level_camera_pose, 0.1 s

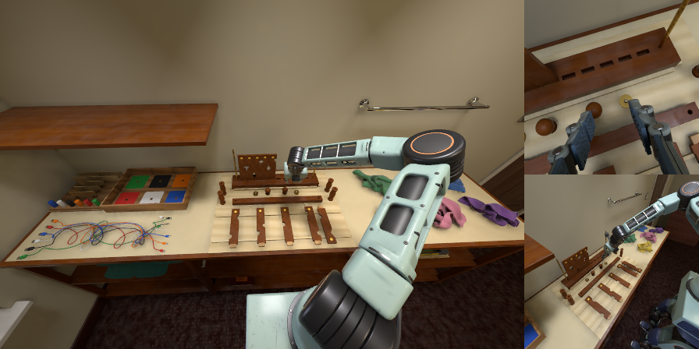R 161 653 617, 12 88 45, 99 -11 -5, 48. Base. Camera 814, 0 70 71, 100 0 0
R540663404512588545599489495048 B500500500

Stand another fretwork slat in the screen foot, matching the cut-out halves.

R549670399510597520600490499048
